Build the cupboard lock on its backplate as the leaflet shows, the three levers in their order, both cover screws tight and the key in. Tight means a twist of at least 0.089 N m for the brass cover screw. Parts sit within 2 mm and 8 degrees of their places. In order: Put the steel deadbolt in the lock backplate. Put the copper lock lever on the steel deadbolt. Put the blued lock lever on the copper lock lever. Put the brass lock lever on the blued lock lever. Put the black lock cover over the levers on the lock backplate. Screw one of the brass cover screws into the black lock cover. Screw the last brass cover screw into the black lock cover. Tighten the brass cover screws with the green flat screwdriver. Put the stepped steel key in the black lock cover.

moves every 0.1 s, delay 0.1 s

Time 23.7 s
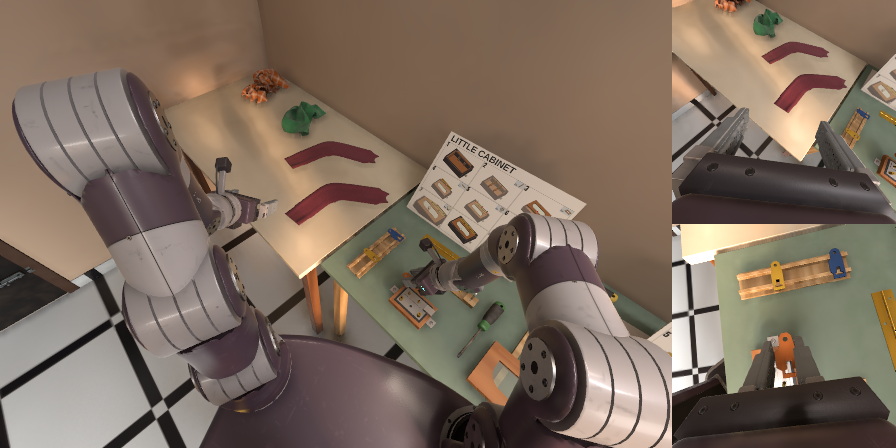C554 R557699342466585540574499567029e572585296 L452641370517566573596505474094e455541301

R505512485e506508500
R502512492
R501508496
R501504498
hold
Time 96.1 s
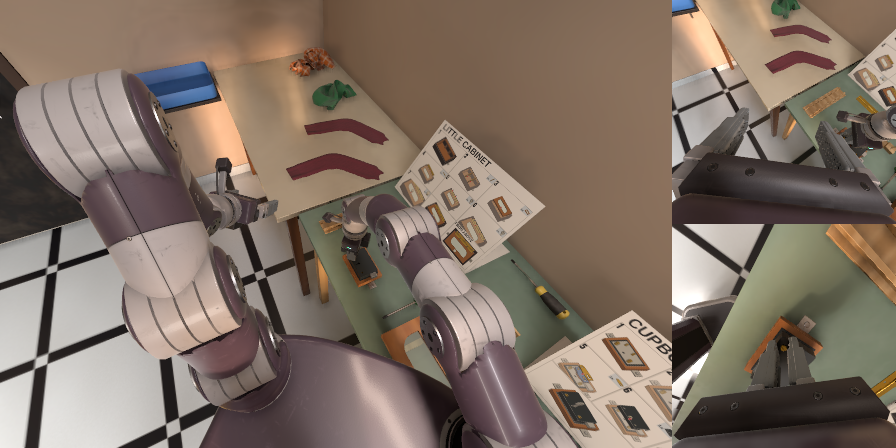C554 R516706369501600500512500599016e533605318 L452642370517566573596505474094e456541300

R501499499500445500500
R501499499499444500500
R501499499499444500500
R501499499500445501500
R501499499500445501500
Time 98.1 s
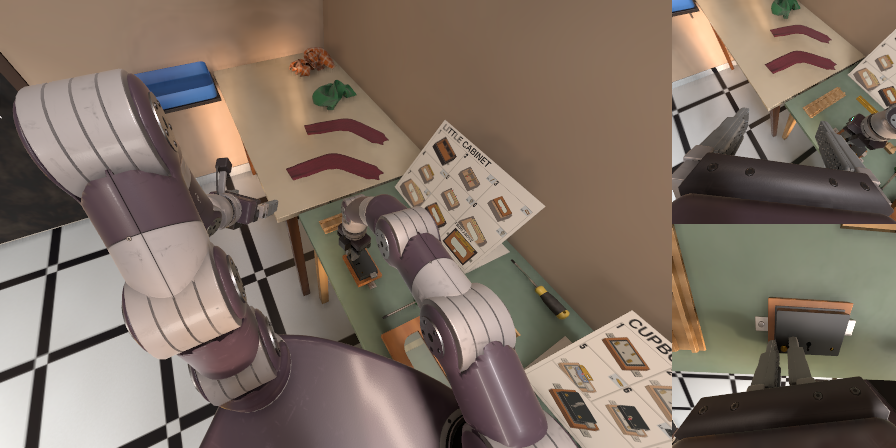C554 R516706369501600500578500437016e533605318 L452642370517566573596505474094e456541300

R501499499500468500500
hold
hold
R500499499500500501490
hold
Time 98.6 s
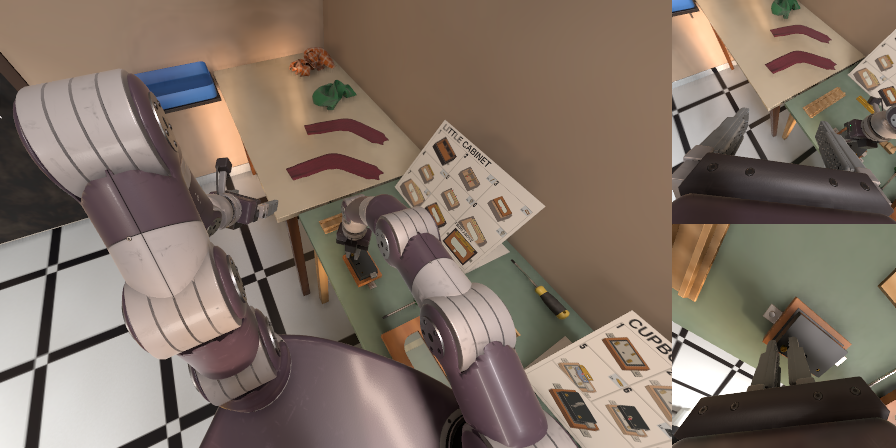C554 R516706369501600500596500471015e533605318 L452642370517566573596505474094e456541300

hold
hold
R501499498500500500497
hold
hold
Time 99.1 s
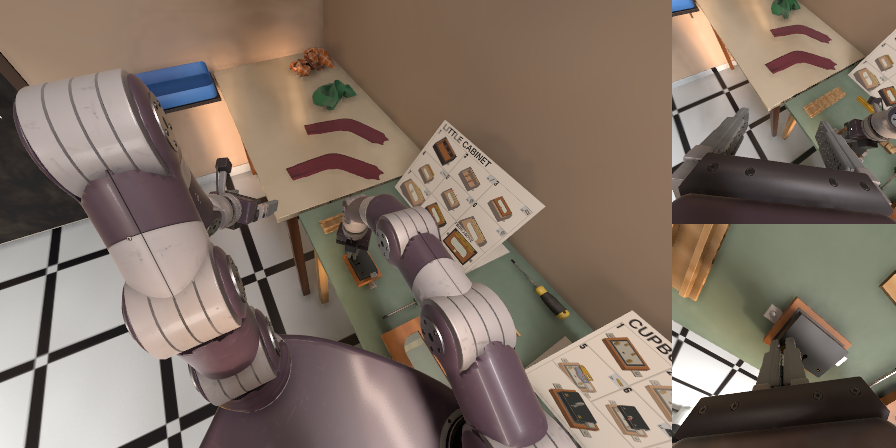C554 R516706369500600500596500472008e533605318 L452642370517566573596505474094e456541300

R501499498500523500500
R501499498500547500500
R501499498500556500500
R501499499500556500500
R501499499500556499500
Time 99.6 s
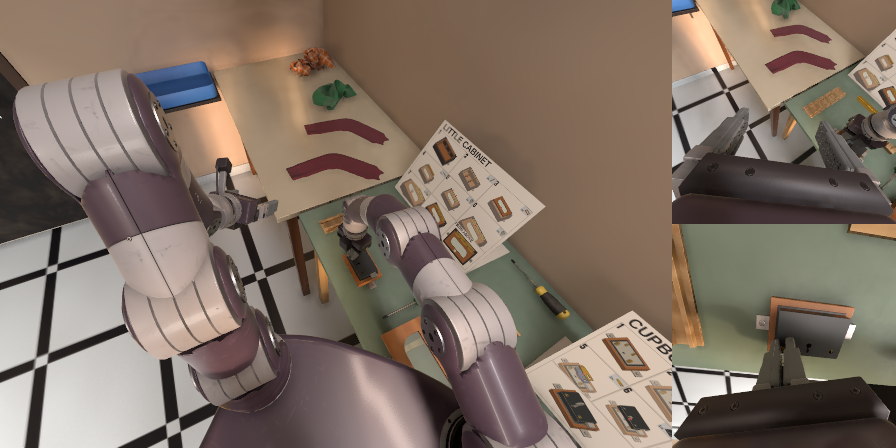C554 R516706369500600500551500414008e533605318 L452642370517566573596505474094e456541300

R501499499500556499500
R500499499501555500500
R500499499501555500500
R500499499500556500500
R501499499500556500500
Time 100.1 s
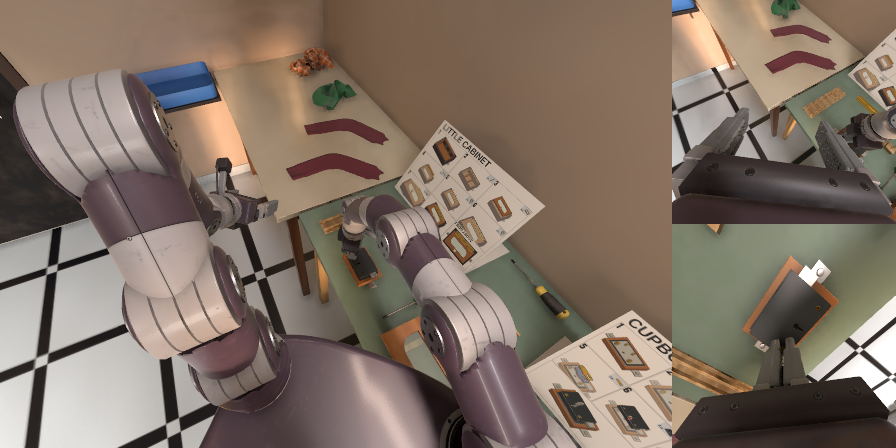C554 R516706369500600500451500413008e533605318 L452642370517566573596505474094e455541300

R501499499500555500500
R501499499501555500500
R501499499501555500500
R501499499500556500500
R501499499500556500500
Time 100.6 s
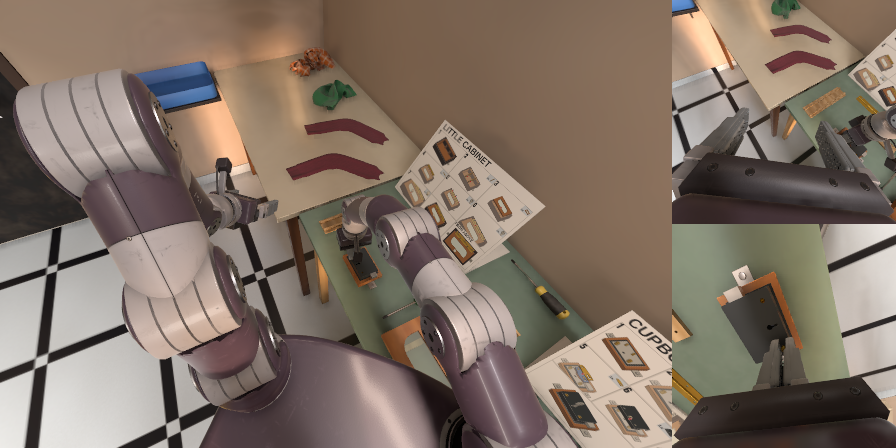C554 R516706369501600500400501497008e533606318 L452642370517566573596505474094e456541300

R501498499501556500500e499497502 Le500500500
R501498499501555500500
R501498499501555500500
R501498499501555500500
R501498499501556500500
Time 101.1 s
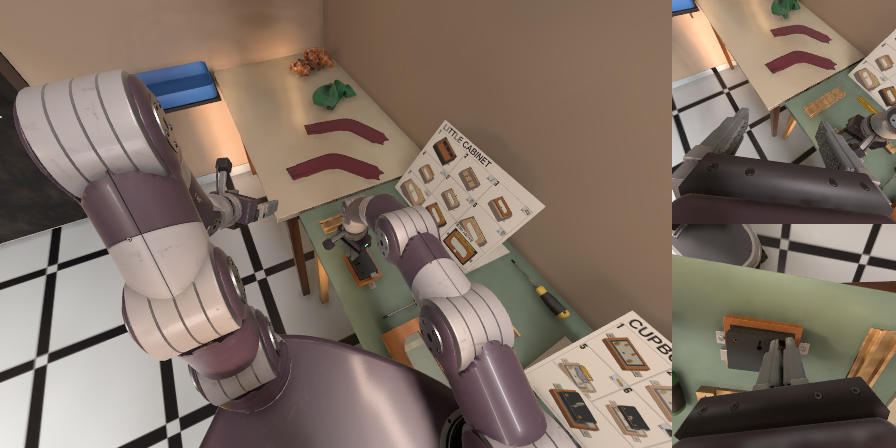C554 R516706369500600500447500585008e533605318 L452642370517566573596505474094e456541300

R501498499500555500500
R501498499500555500500
R501498499501556500500
R501498499501556500500
R501498499501555500500
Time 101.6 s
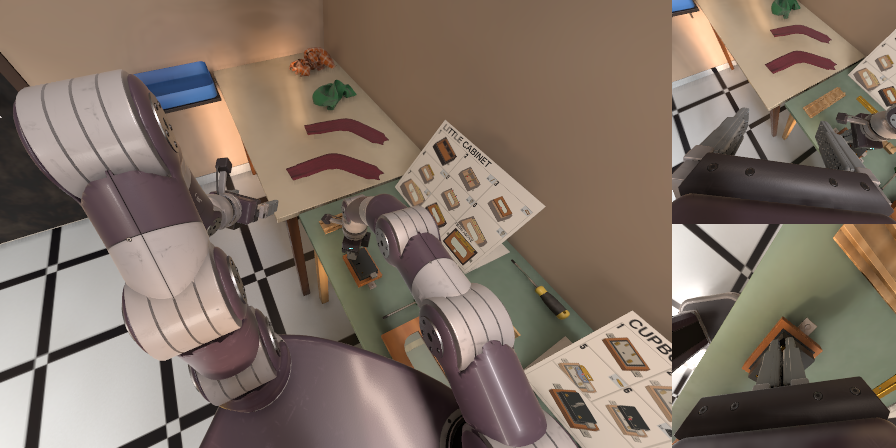C554 R516707369500600500546500589008e533605318 L452642370517566573596505474094e456541300

R501498499500552500508
R501498499500533500500
hold
hold
R500499498500500499500
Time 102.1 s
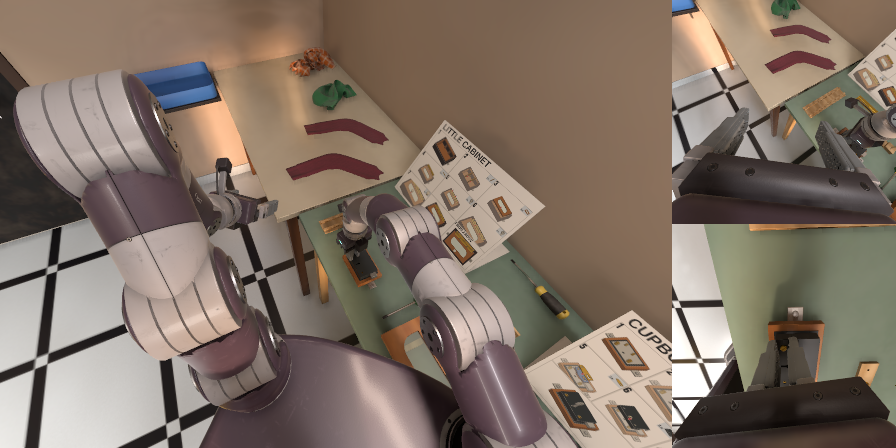C554 R516706369500600500583500556016e533605318 L452642370517566573596505474094e456541300

hold
R501499499
R501499499500496501500
R501499499500477501500
R501499499500456500500
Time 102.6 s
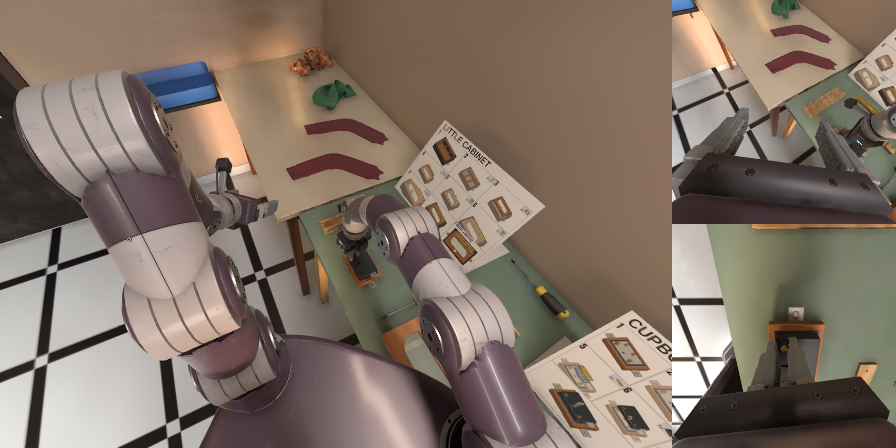C554 R516706369500600500574500567016e533605318 L452642370517566573596505474094e456541300

R500499499500446500500
R500499499500444500500
R501499499500444500500
R501499499500445500500
R501499498500445501500
